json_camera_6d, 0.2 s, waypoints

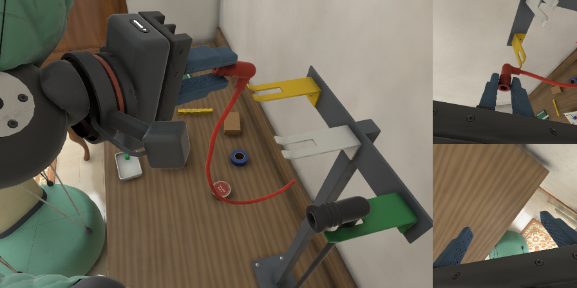R -147 335 509, -3 65 76, -50 65 -58, 110. L 3 -80 326, 70 -31 64, -29 70 66, 21. Camera 783, 2 -65 -76
{"right": {"position": [-0.147, 0.335, 0.509], "rotation": [0.866, 0.395, -0.306, -0.499, 0.648, -0.575], "gripper": 0.110}, "left": {"position": [0.003, -0.080, 0.326], "rotation": [0.652, 0.645, -0.397, -0.289, 0.697, 0.657], "gripper": 0.021}}

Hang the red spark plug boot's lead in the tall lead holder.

{"right": {"position": [-0.147, 0.335, 0.509], "rotation": [0.866, 0.396, -0.306, -0.500, 0.647, -0.576], "gripper": 0.110}, "left": {"position": [0.020, -0.081, 0.330], "rotation": [0.652, 0.647, -0.395, -0.275, 0.687, 0.673], "gripper": 0.001}}
